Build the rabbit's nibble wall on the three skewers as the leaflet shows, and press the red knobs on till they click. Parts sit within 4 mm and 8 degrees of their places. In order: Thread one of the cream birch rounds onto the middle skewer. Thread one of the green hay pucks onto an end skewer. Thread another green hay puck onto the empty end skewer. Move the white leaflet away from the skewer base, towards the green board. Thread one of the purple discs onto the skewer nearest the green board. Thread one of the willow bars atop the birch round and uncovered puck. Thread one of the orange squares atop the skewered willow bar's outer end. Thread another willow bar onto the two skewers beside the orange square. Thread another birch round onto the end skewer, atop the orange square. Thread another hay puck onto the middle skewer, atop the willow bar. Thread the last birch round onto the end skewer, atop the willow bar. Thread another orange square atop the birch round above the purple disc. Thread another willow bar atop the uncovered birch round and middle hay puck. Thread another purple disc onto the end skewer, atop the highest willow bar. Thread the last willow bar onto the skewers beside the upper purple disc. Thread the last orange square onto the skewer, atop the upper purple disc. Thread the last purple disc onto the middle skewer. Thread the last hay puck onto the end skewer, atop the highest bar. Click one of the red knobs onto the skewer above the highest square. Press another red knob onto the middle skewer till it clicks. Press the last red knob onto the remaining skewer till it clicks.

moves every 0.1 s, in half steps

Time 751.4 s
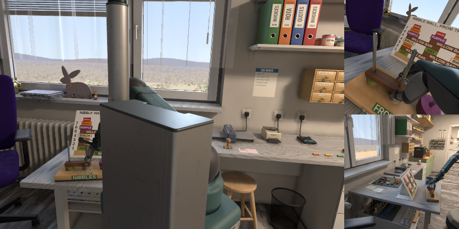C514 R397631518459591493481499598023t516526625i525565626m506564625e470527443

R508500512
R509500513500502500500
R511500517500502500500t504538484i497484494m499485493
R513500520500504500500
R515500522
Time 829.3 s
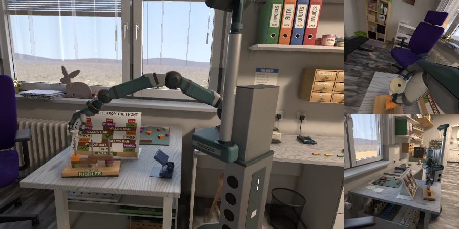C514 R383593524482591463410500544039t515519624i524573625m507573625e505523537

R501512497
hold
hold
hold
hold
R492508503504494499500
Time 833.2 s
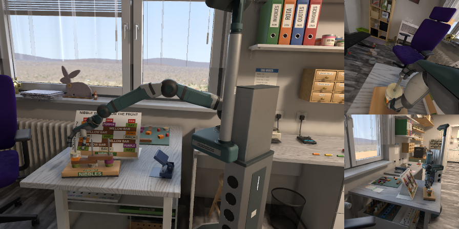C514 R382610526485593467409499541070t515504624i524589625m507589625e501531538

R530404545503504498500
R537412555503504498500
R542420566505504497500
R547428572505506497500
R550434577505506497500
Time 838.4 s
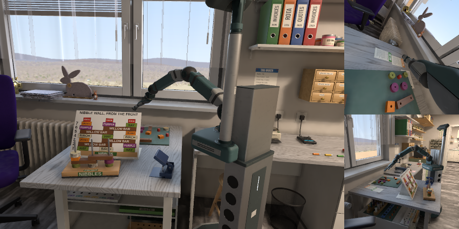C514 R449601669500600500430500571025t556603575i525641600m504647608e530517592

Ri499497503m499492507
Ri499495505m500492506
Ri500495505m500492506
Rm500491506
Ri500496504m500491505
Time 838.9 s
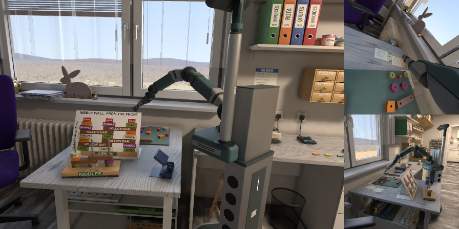C514 R449601669500600500430500571016t556603575i524635606m504635618e530517592

Ri499495504m500491505
Ri499494505m500491505
Ri499494505m500491504
Rm500491504
Ri500494504m500492503
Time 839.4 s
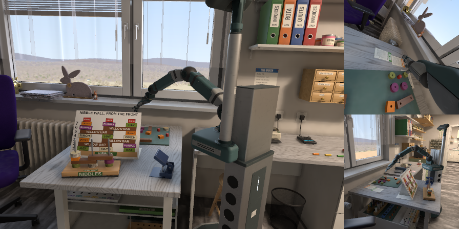C514 R449601669500600500430500571005t556603575i523628612m504620625e530517592

R500504500i500492505m500494502
R500514500i500493504m500496501e500516500
R500530500m500497500e500532500
R500546500i499497502m500497500e500546500
R500554500i499497502m500497500e498550501
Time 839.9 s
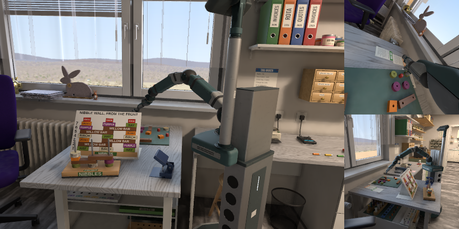C514 R449607669500600500430500571000t556603575i522619618m504612627e530523592

R500556500i500496502m500497500e498552501
R500550500i500493504m500497500e498548501
R500546500i500494503m500497500e500546500
R500544500m500497500e500544500
R500542500i500493503m500497500e500544500
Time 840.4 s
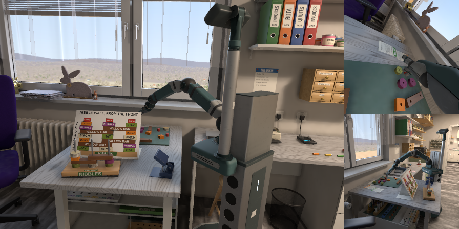C514 R449620669500600500430500571000t556603575i522611622m504608627e530535592

R500538500i499491503e502542499
R500526500m500498499e503536498
R500512500m500498499
Rm500497499
Ri500499500m500497500
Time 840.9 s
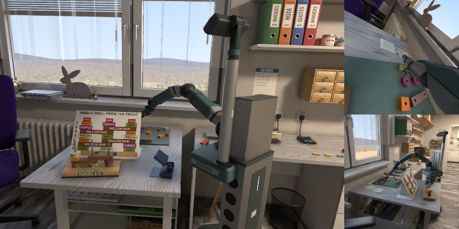C514 R449626669500600500430500571000t556603575i521602625m504604626e530542592

Rm500497500
Ri500499501m500497500
R498500501i500498501
R489498512503500505500i500500501
R475500524510500510500i500501500
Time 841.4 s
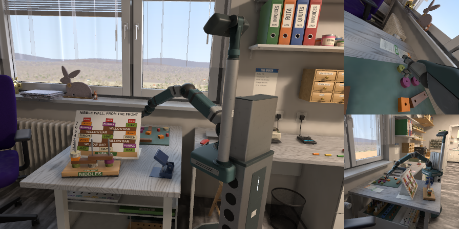C514 R449626670500600501430499571000t556603575i521600626m504600626e530543592

R457514544517500518500
R443528558522500521500i500502499
R437542564524500525500
R439546563525500526500i500501500
R450546551522500521500
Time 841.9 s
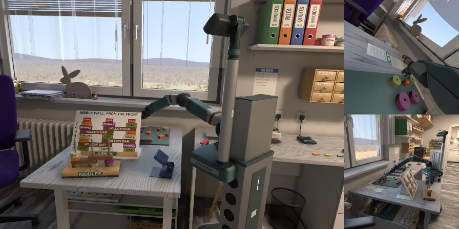C514 R434633685481596519433473569000t556603575i521603625m504600626e524560598

R464542536516500516500
R480530521511500509500
R490520510
hold
R498506501501500502500
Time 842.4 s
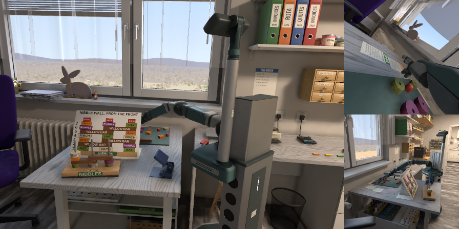C514 R428640690474593526435463567000t556603575i521603625m504600626e522572600

hold
hold
hold
R505512504
R508524509500502500500
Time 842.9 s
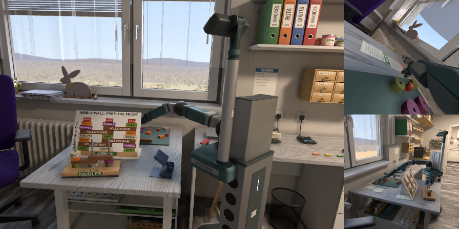C514 R429642691474593527435463567000t556603575i521603625m504600626e522573601

R507532507
R504532502
R500522500
R500510500
R506502494
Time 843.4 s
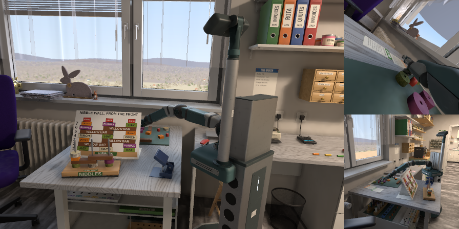C514 R430647691474593527436463567000t556603575i521603625m504600626e522577601

R512500485499500498500i501499500
R518498476495500496500i501499500
R524496467494500494500i501499500
R531494457493498493500
R536492449492498491500i499498501
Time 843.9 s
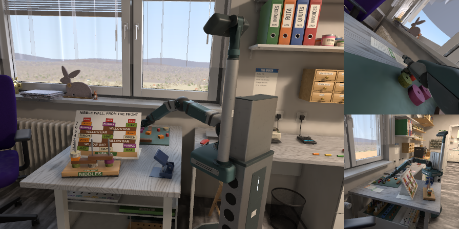C514 R435646684477594524434467568000t556603575i522602625m504600626e523565599

R536492446490498490500
R535492448490498490500i499500500
R529494454490498490500
R524496464492498491500i500503499
R518498476494500494500
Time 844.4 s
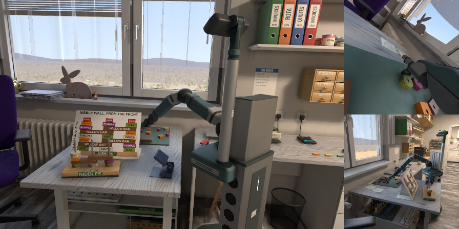C514 R443645672484597516431477569000t556603575i521600626m504600626e526551595

R510496483
R503486493
R498478501499500498500
R497468507
R497460507499500498500
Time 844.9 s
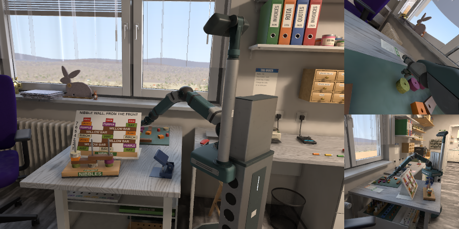C514 R444640671485598514431479569000t556603575i521602625m504600626e527547593

R500452500495500496500
R504448495492500491500
R505450489487500487500
R510458486484500484500
R508470487484500484500
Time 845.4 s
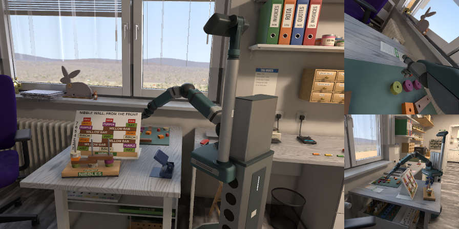C514 R446628668495600505429493570000t556603575i521602625m504600626e529542591

R508482490488500486500
R504494492492500491500
R502498496
hold
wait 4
Rt503498501
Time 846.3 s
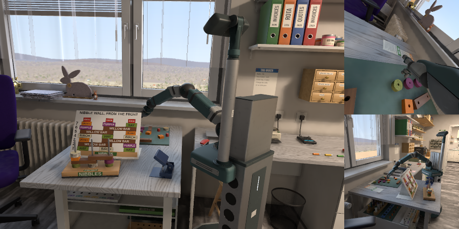C514 R447626667500600500429500570000t556603575i521602625m504600626e529542591

Rt518481511i501502499m500501499
Rt520452530i502503499m501503500
Rt499424543i503504499m502505500
Rt456410538m502506500
Rt442429520
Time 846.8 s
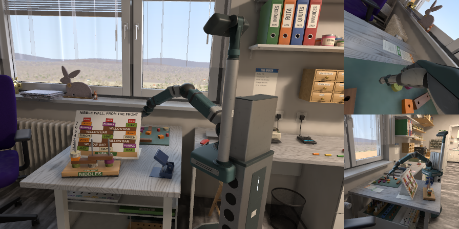C514 R447627667500600500429500570074t549516625i524605624m506605625e529542591

R500498500
Rt480482497
Rt493493498
R500496500t497497499
R500486500e500486500
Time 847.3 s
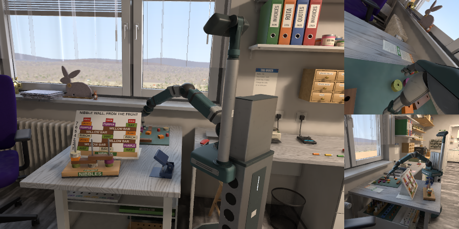C514 R447626667500600500429500570096t516488623i524606624m506607625e529542591

R500470500e500470500
R500454500e500458500
R500450500e502456499
R500450500e502456499
R502458499e500458500
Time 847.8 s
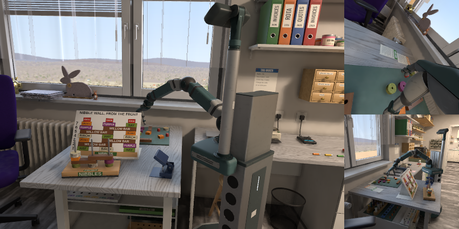C514 R447614667500600500429500570096t516488623i524606624m506607625e529532591

R500460500e500460500
R500462500e498462501
R500462500e498462501
R502462499e500460500
R500464500e498462501
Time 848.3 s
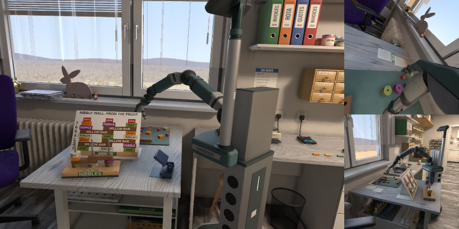C514 R447604666500600500429500570096t516488623i524606624m506607625e529522591

R500472500e497464502
hold
hold
hold
hold
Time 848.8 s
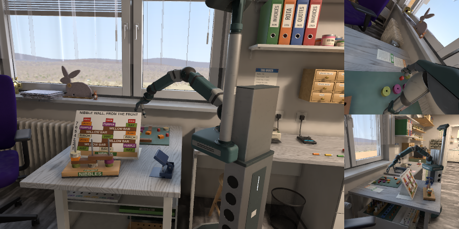C514 R447602666500600500429500570096t516488623i524606624m506607625e529517591

hold
R498494504503494498500t499505501i500495501m500494500
R497492507506488494500t499511501i500488501m500488500
R495500511509482492500t500511501i500487501m500488500
R493512514512478489500t500512500i500489500m500488500
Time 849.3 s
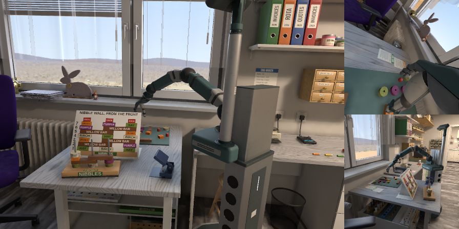C514 R446601668505600505423500563079t515499624i524593626m506595625e528519592

R491522516517474489500t500511500i500489500m500488500
R491528516517472489500t500512500i500490500m500488500
R493534514518474490500t500505500i500498500m500498500
R491542516519474489500t500503500i500497500m500496500
R491552516520474491500t500504500
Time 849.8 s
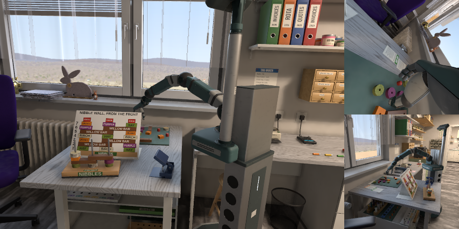C514 R444610673511597523410501543058t515510624i524583626m506583625e525526594

R492560517520474491500t500510499i500494499m500493499
R494576516520478494500t500502500i500499500m500498500
R495586513518480495500t500498500m500501500
R497580509512488497500
R499562506506492498500
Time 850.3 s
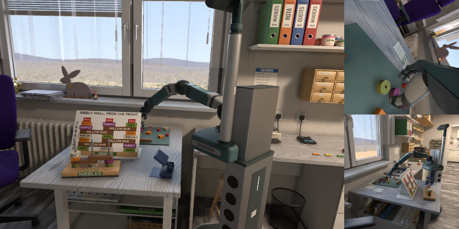C514 R443629677512592538404500528053t515513624i524581626m506581625e522538597

R501540502
R500524500503498501500
R500510500
R500506500500500500500
hold
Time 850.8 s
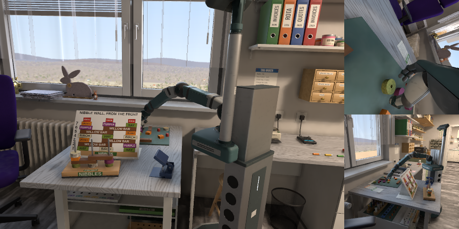C514 R443634677511591539404500527054t515512624i524581626m506581625e521542598

hold
hold
R499520498t500505500i500495500m500495500
R499540498
R499542498t500505500i500495500m500495500
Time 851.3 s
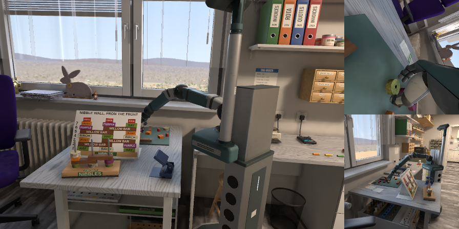C514 R443639677511591539404501527046t515516624i524577626m506577625e521545599

R502526499t500504500i500494500m500495500
R502512499t500504500i500494500m500495500
Rt500504500i500494500m500495500
Rt500504500i500494500m500495500
Rt500499500i500499500m500495500
